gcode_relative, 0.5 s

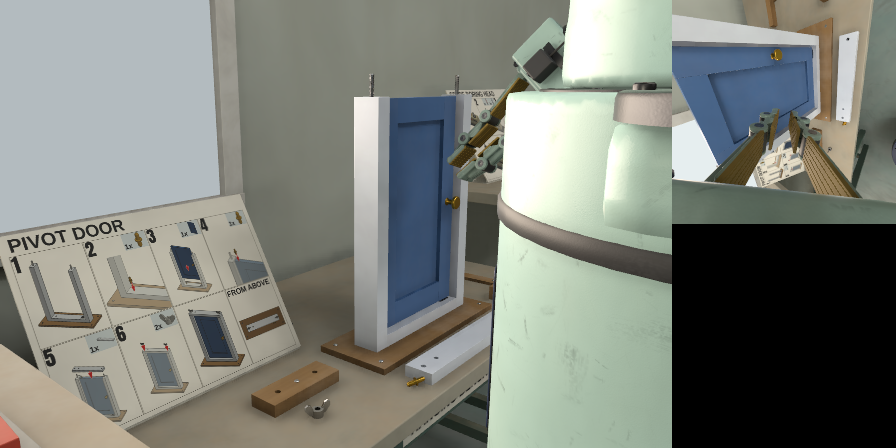R 446 -471 334, 68 13 -72, -72 27 -63, 22. Base. Camera -28 397 455, 64 -73 -23, -75 -66 -1

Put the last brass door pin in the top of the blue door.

G91 G1 X-2.8 Y8.4 Z-18.5 A1.9 B12.2 C-0.4 S21.8
